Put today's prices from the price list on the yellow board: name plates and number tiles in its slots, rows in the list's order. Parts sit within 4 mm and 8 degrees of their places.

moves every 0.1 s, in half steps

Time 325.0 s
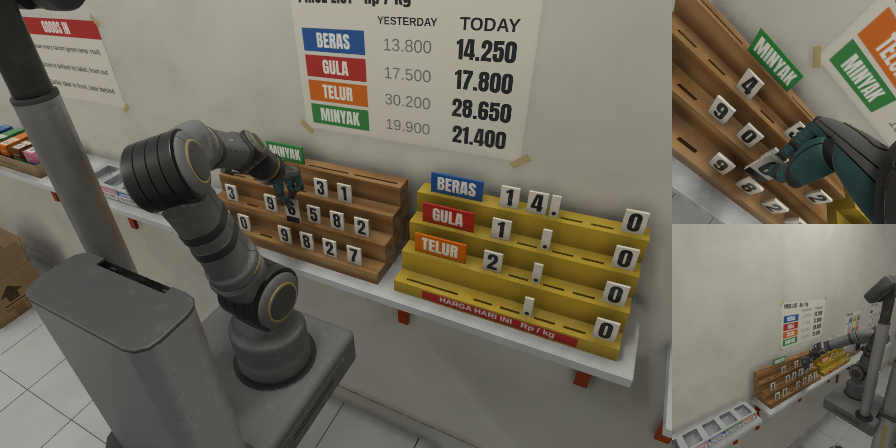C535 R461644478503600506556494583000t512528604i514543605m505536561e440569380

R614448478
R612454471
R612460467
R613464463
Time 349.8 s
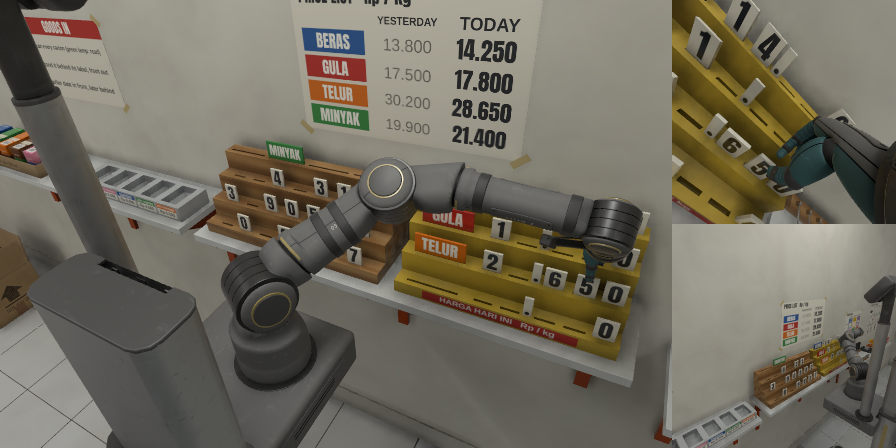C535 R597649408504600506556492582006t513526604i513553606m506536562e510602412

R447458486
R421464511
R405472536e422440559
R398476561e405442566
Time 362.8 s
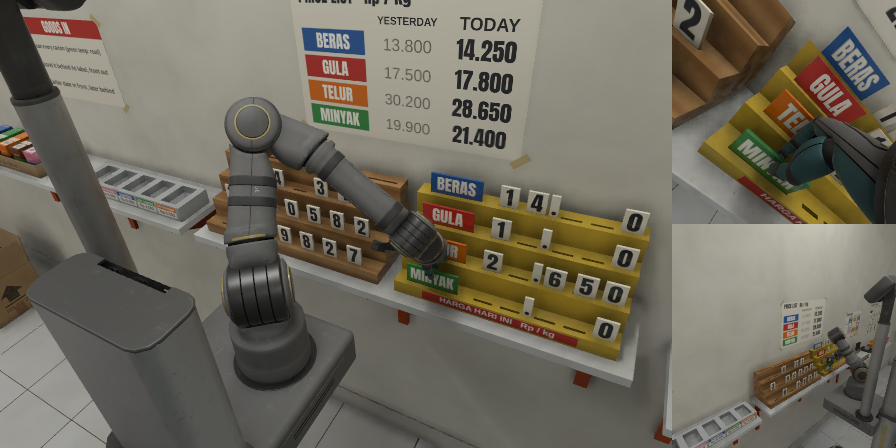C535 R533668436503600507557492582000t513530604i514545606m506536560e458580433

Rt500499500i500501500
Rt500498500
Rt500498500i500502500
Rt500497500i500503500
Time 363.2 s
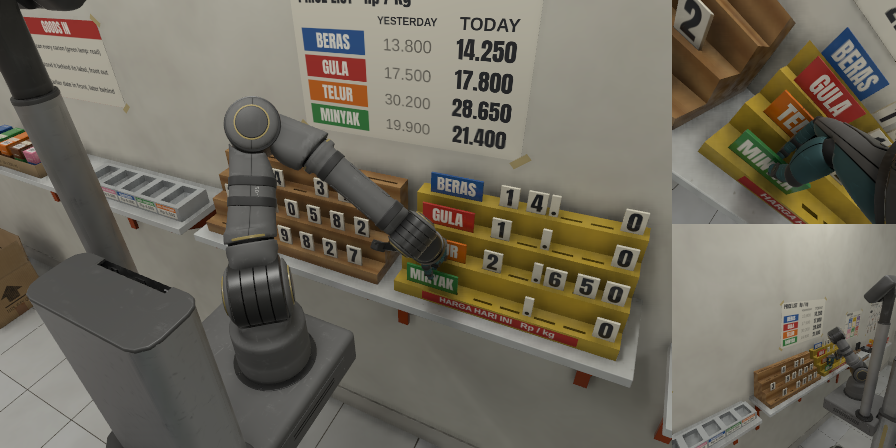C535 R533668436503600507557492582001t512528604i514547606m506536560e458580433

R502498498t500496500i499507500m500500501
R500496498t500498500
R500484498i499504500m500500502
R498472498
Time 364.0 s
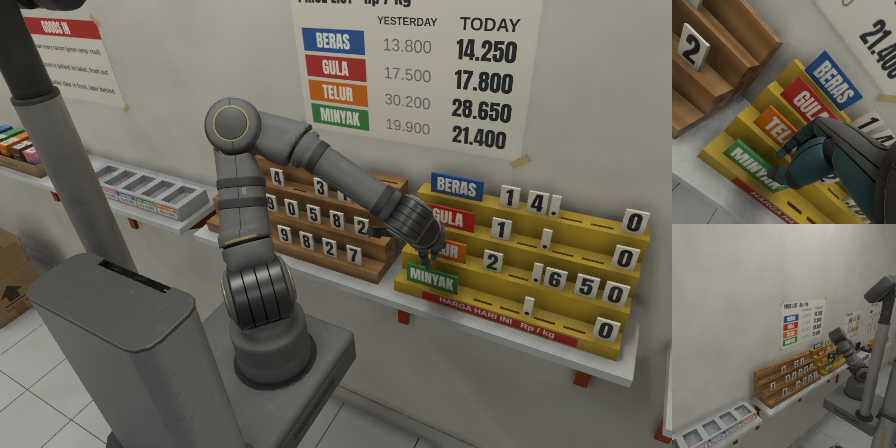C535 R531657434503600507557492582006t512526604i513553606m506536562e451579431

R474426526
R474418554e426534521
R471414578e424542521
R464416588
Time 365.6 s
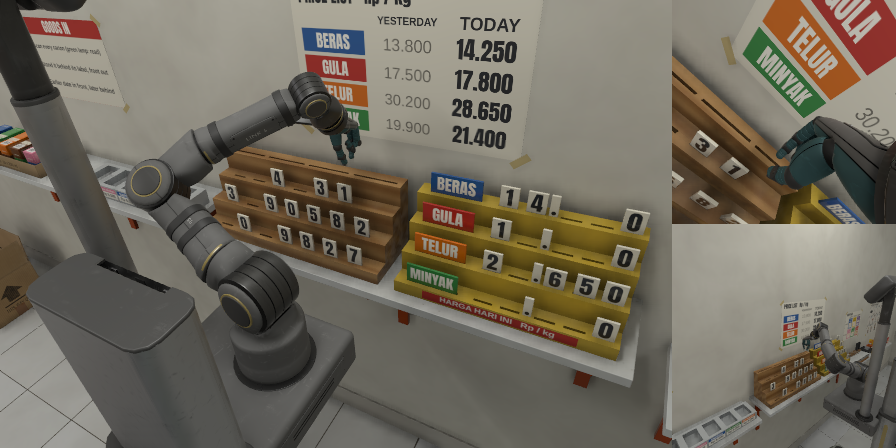C535 R492624482503600506556494582006t512526604i513553606m506536562e411604431

R467572512
R493560522
R507544522
R509534515
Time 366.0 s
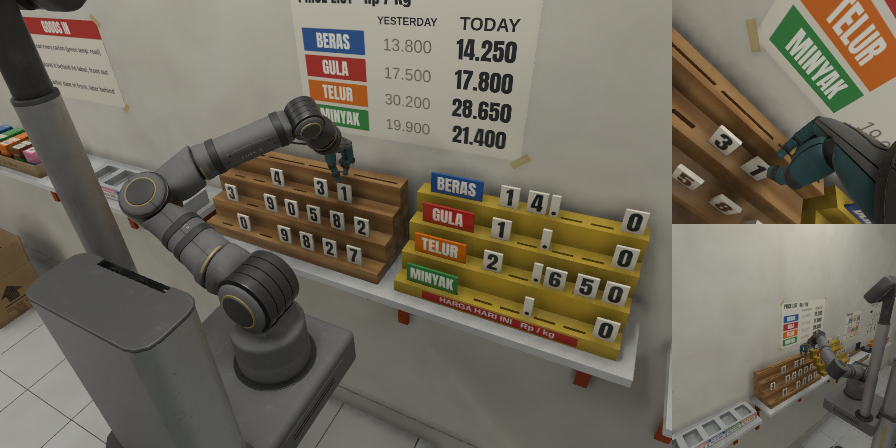C535 R490634485503600505556494582006t512526604i513553606m506536562e407609429

R506522506e499512508
R504514500
hold
hold
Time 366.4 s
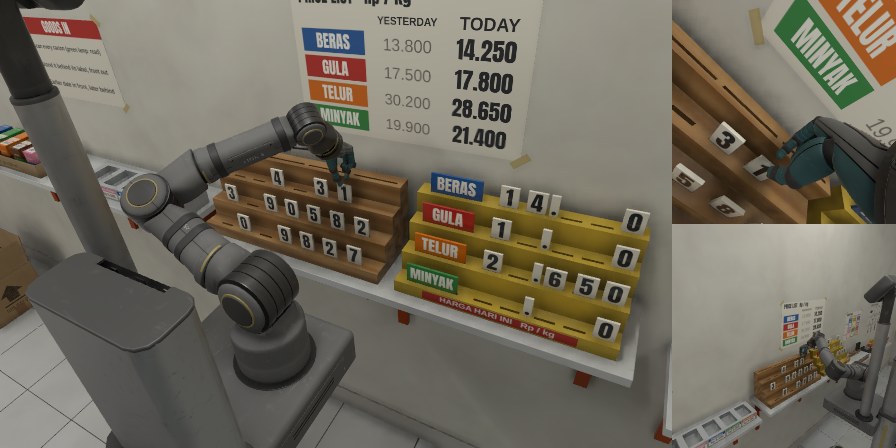C535 R490637485503600505556494582006t512526604i513553606m506536562e407611430

R502500500
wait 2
R502516500t501506500i501493500
R502530500
R502532500t500505500i501492500
R504524500t500505500i501493499
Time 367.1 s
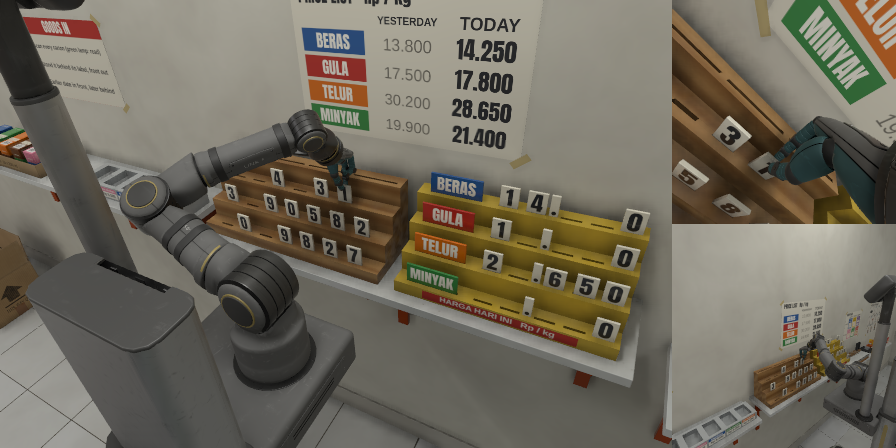C535 R490641485503600505556494582000t513531605i513547606m506536562e406612430

Rt500502500i501497499
R504506500t500502499i500496499m500500499
R502504498i500497499
Rm500500498
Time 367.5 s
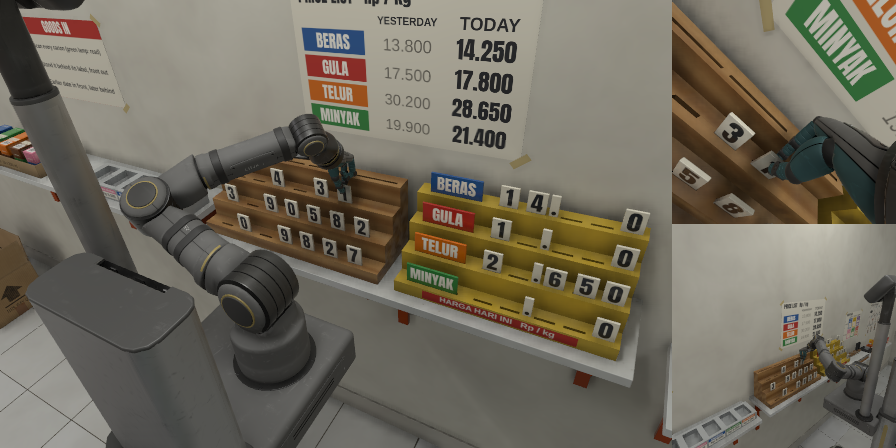C535 R490643486503600505556494582000t513530605i514544606m506536562e406612430

Ri500499499
hold
hold
R502498500
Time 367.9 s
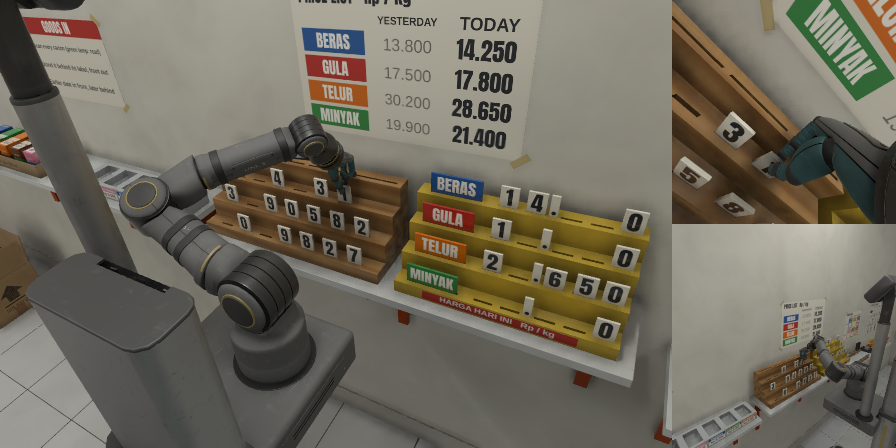C535 R490643485503600505556494582000t513530605i514543605m506536560e406612430

R502488500
R502474500
R502460496
R501452492
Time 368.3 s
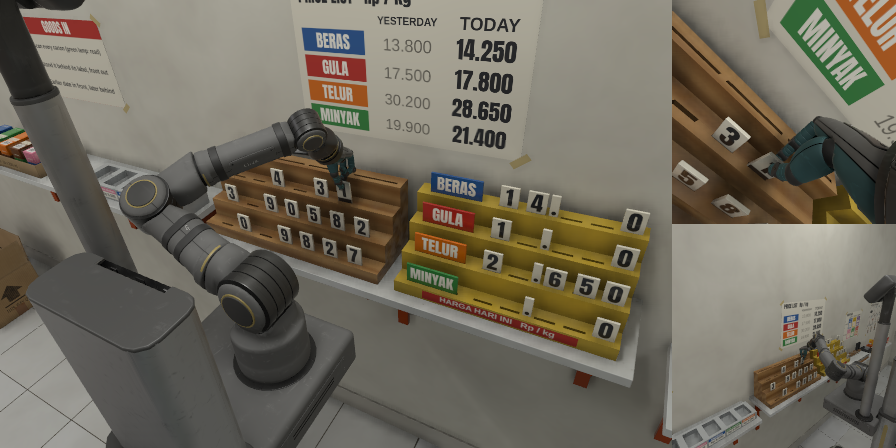C535 R490639485503600505556494582000t512529605i514543605m506536560e406611430

R500452472
R505454452e499490492
R531468432e510480499
R561482420
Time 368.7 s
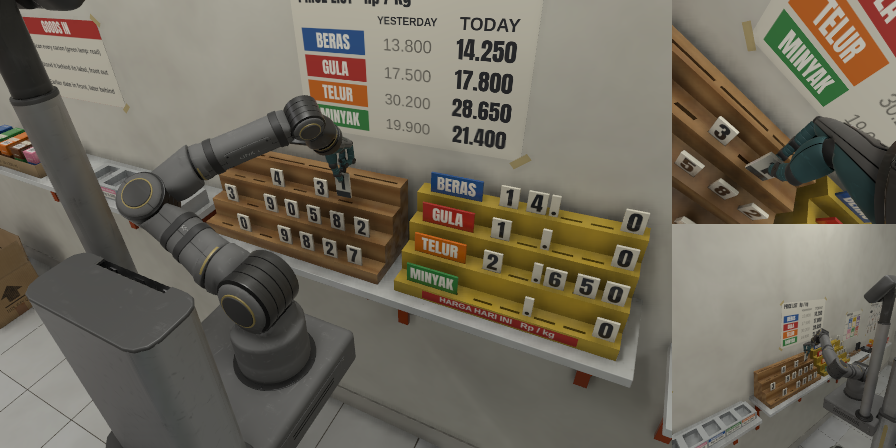C535 R491631478503600506556493583000t512529605i514543605m506536560e407608429

R584500413
R590514410
R592522408
R590526408e575446523
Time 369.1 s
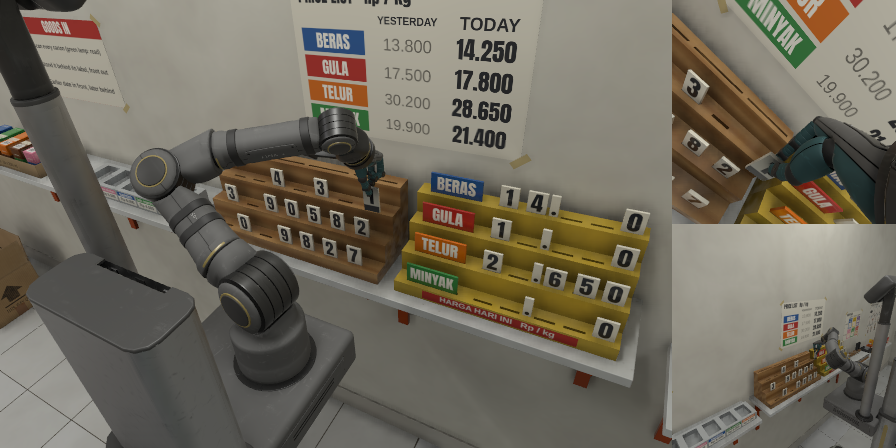C535 R507632461503600506556494583000t512529605i514543605m506536560e417598432

R590526408500502498500
R590526408
R592526408
R592526408
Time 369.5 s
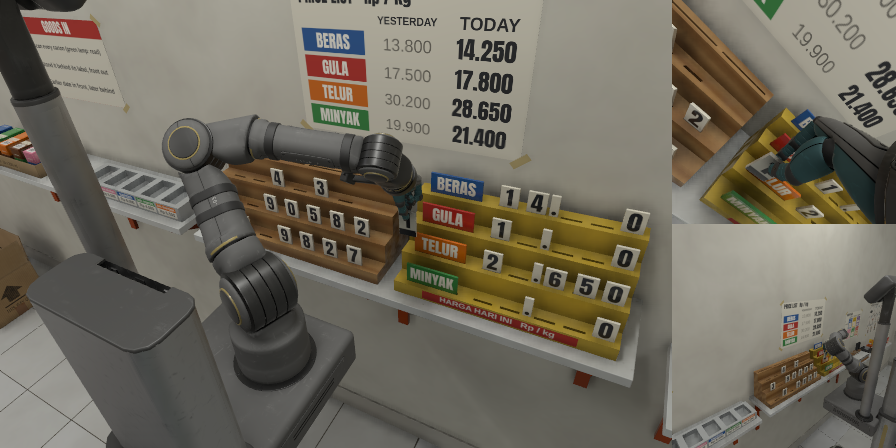C535 R524637444503600506557493582000t512529605i514543605m506536560e434586434

R590526410
R590524410
R590526410e616456444
R592526410500502500500e614466437
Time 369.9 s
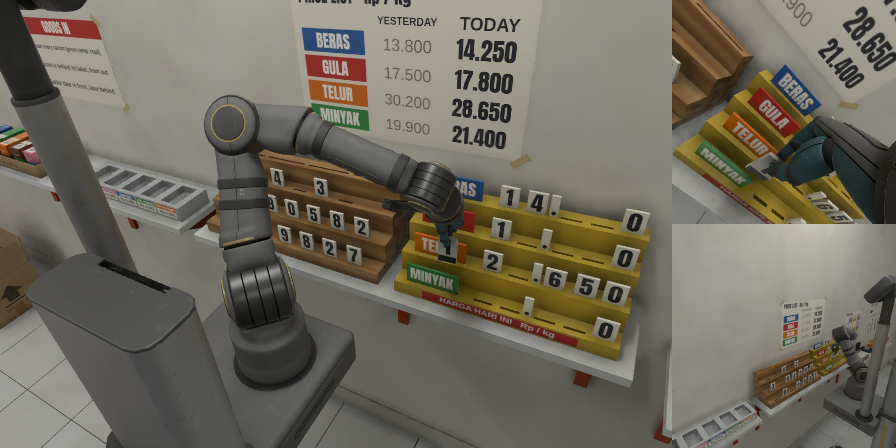C535 R541642427503600506556493582000t512529605i514543605m506536560e456576426

R596524416e614484443
R599522426500502498500e613508465
R595526454e605530493
R585534482
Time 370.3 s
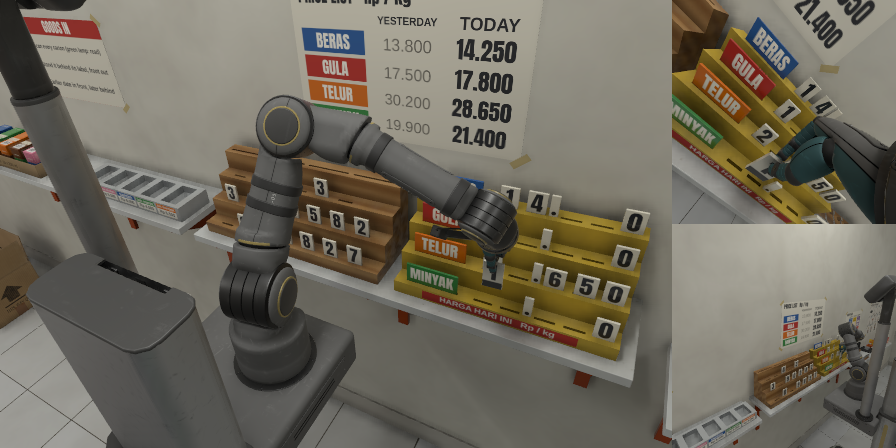C535 R558647413504600506557493582000t512529605i514543605m506536560e478576418

R560544508
R537552518
R515548519
R505538510
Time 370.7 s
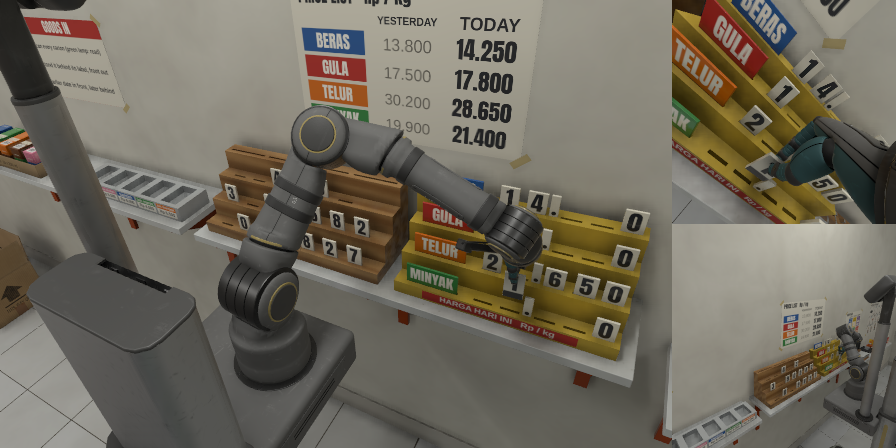C535 R567655415504600506557493582000t512529605i514543605m506536560e487582421

R500524504
R500516502
hold
hold
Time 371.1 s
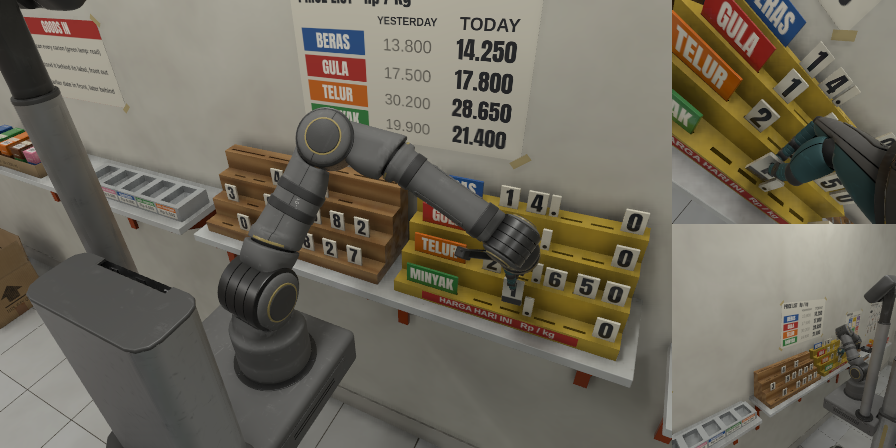C535 R567659416504600506557493582000t512529605i514543605m506536560e488583421

hold
R504508504496504504500
R506516506491508507500
R506520506491508507500
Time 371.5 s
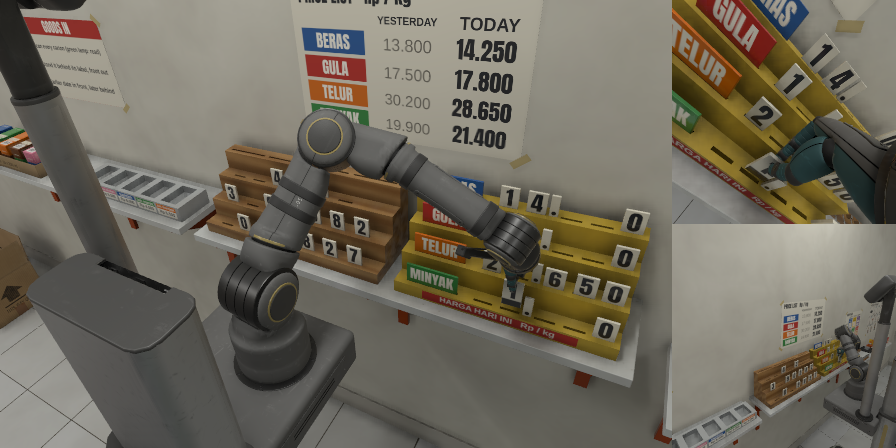C535 R567661416501600503560497580000t512529605i514543605m506536560e489584422

R502520504
R500518502
R500518500
R500520500e509512509
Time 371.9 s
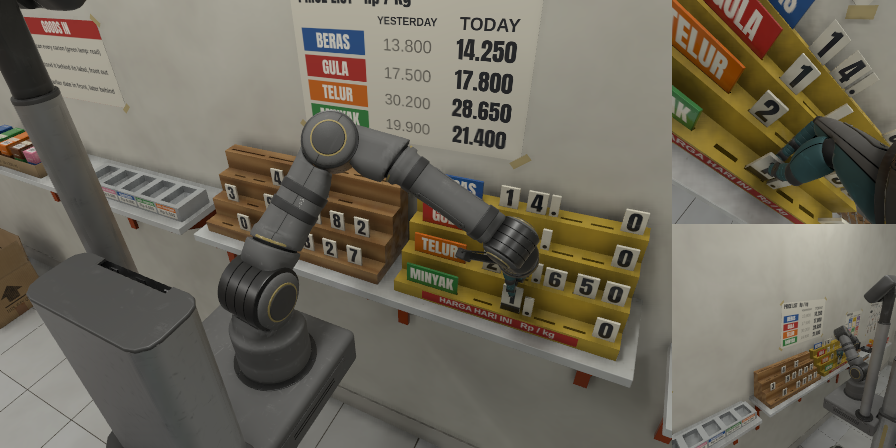C535 R567664416500600502561498579000t512529605i514543605m506536560e489585423

R500522500e509514509
R500520500
R502516500
R502510500
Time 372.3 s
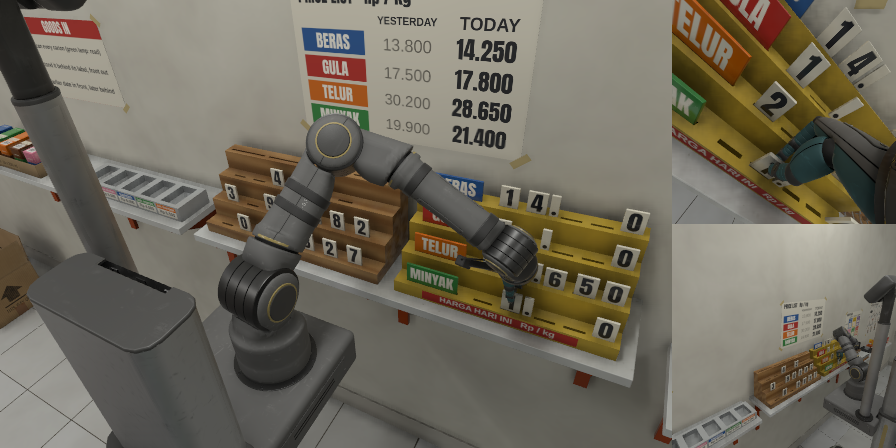C535 R568668416500600502561498579000t512529605i514543605m506536560e491587425

hold
hold
R500500500t501503499
Rt500501500
Rt500499500i500501500
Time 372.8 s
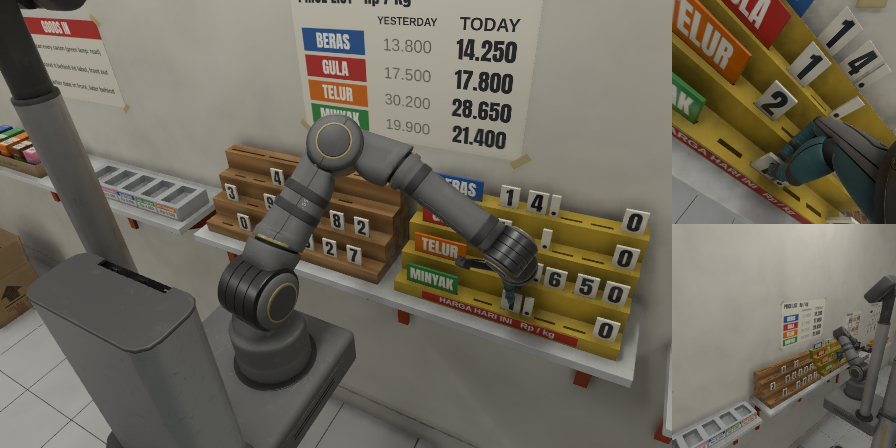C535 R568668416500600502561498579000t512528605i514542605m506536560e491587425

Rt500499500i500502501
Rt500499500i499503501
Rt500498500i499505501
R498498498t500495499i499509500
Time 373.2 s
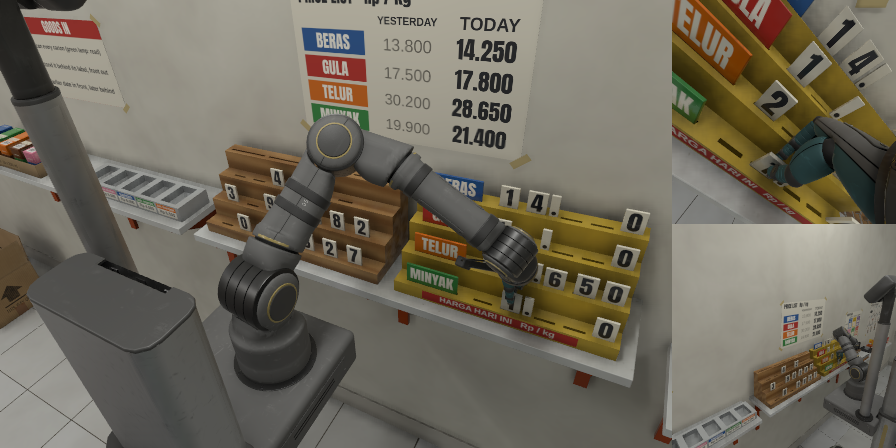C535 R568668416500600502561498579001t512527605i514544606m506536560e491587425

R496494496i499509500m500500501
R498484496t500499499m500500502
R498474498t501502500
R496462496i500501500
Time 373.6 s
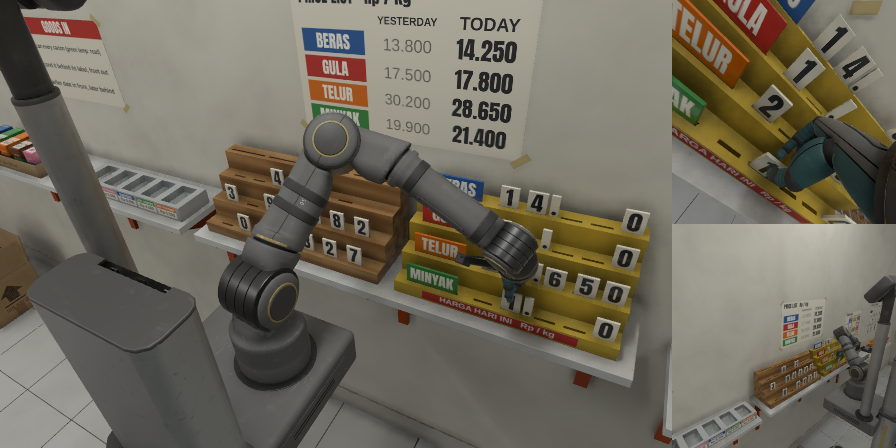C535 R567665415501600502561498579008t512524604i513553606m506536562e490586424

R491456489
R473454484
R451456487t500501500
R427460507e421454489
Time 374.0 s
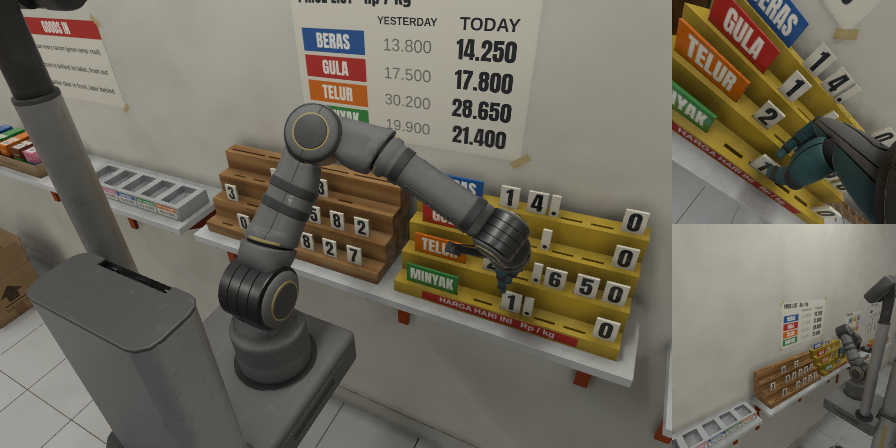C535 R561656413501600502561498579006t513526604i513553606m506536562e484581421

R411466536e398452489
R406470562e384460494
R407470576500498502500e381478508
R410468582e382504532
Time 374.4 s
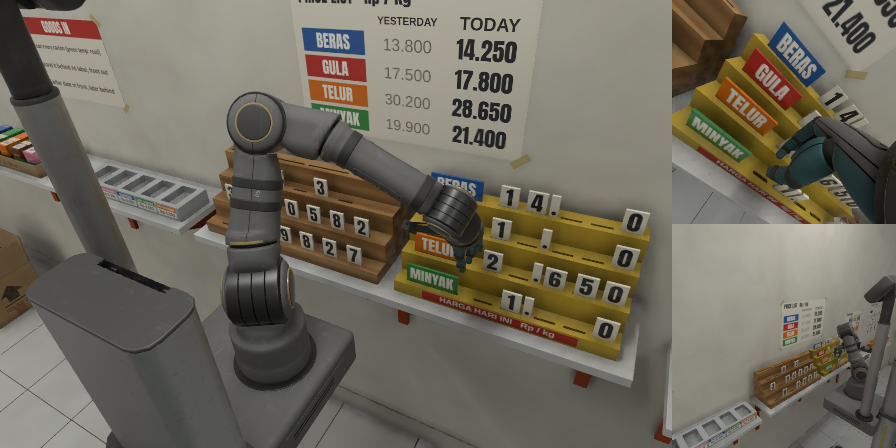C535 R544650424501600502561498579006t513526604i513553606m506536562e464573421

R412464586500498500500e381526548
R414464586e378540550
R412464586502498500500e379550542
R412466586502498500500
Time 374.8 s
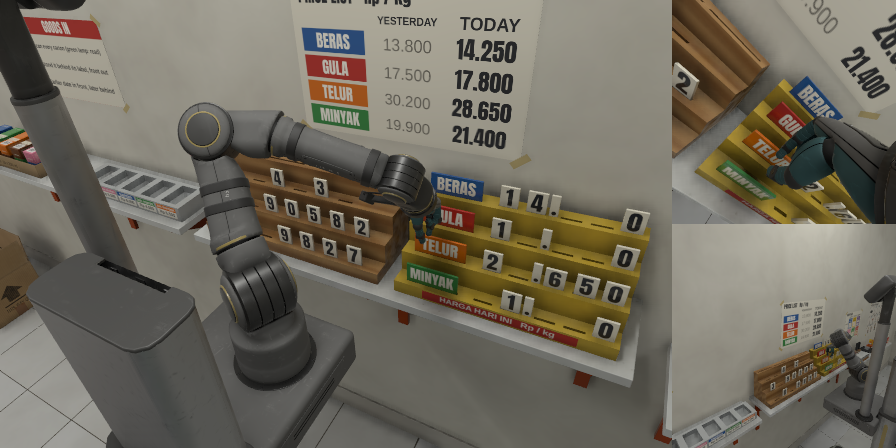C535 R527644440501600502560497580006t513526604i513553606m506536562e441580429

R412468584502498500500
R412468584502498500500
R410470582502498500500
R410470582502498500500
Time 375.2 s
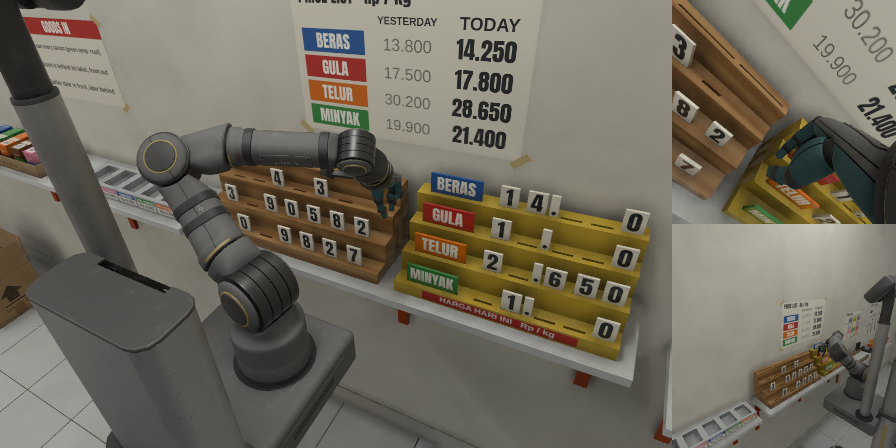C535 R510638455502600503559497580006t513526604i513553606m506536562e421591430

R408472582502496500500
R408474580
R407476578502498500500
R407478578502498500500e448556470
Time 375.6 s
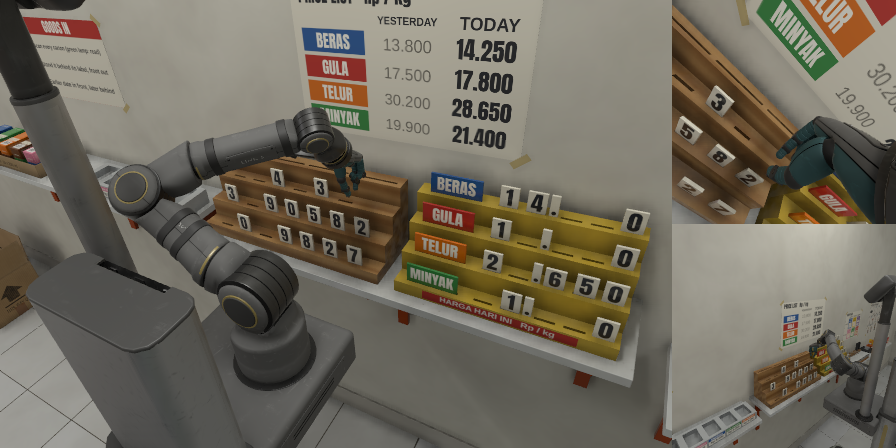C535 R493633470503600504558495581006t513526604i513553606m506536562e407602424

R407478578e458552473
R405480576502498500500e468546476
R405482574e473540478
R403484574502498500500e477534480
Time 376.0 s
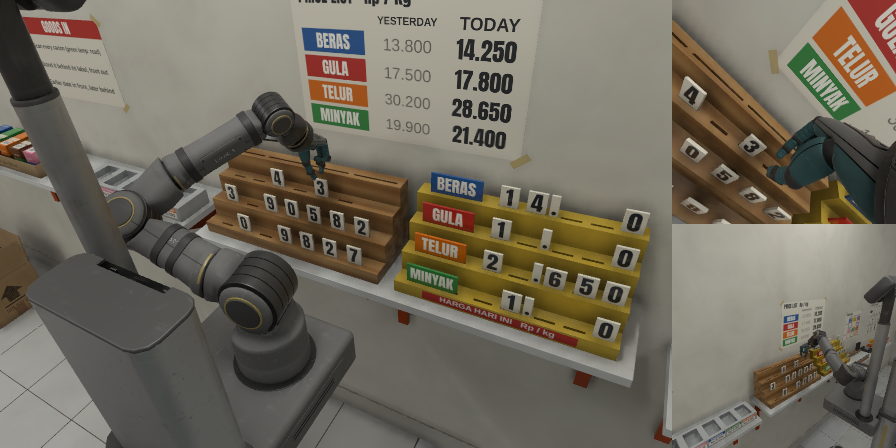C535 R474630484503600504558495582006t513526604i513553606m506536562e400612420

R401488574e483532487
R401492574e487528491
R403496572e492526497
R415506573e498520506
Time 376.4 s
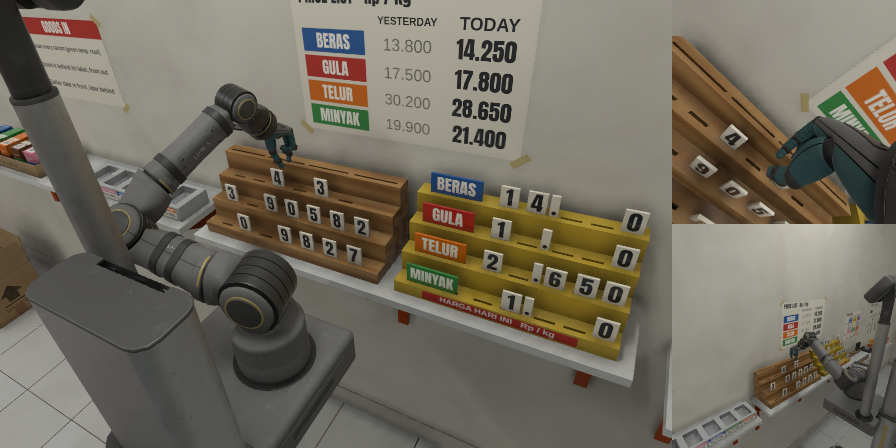C535 R455628498504600504557494582006t513526604i513553606m506536562e397617418

R431514570502498500500e503518514
R464526564e507514520
R491532551e510512525
R508532535e507508516
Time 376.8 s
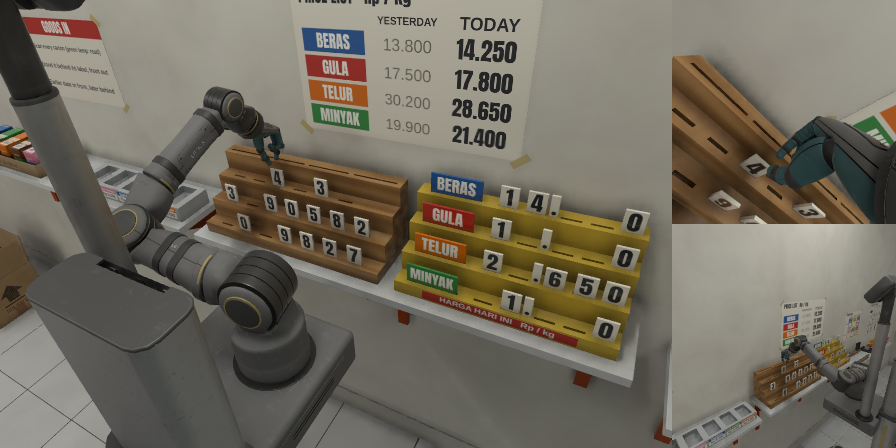C535 R449633509504600505557494582006t513526604i513553606m506536562e398620421

R509528517e503512510
R506520506
R504514500
hold
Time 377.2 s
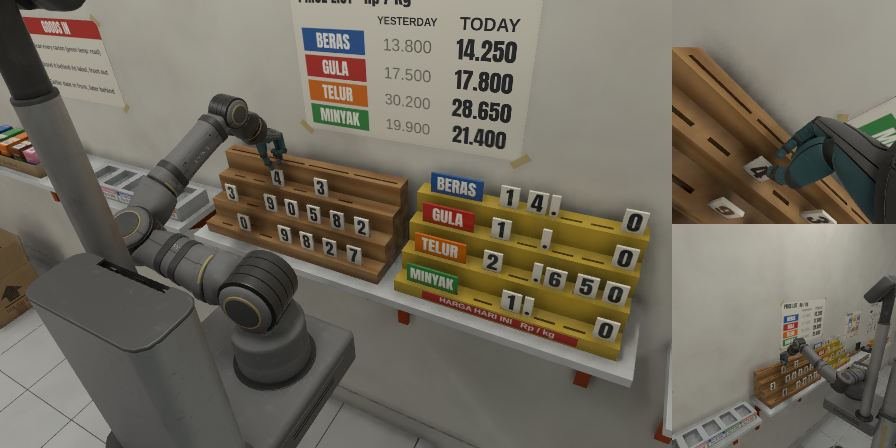C535 R449637510504600505556494582006t513526604i513553606m506536562e398622423

hold
hold
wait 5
R504514500t500504500i501494500
R504530500
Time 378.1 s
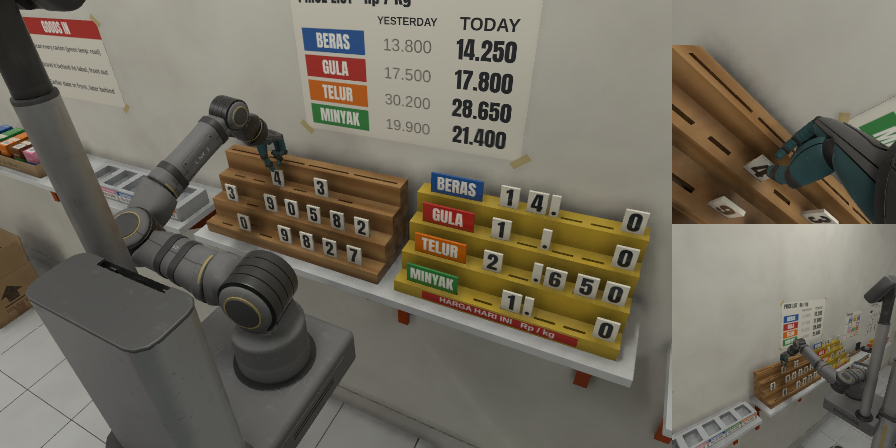C535 R449639510504600505556494582003t513528604i513550606m506536562e398623422

R504532500t500504500i501493500
R502524500t500504500i501493499
R502512500t499504500
R502506500t500501500i500497499
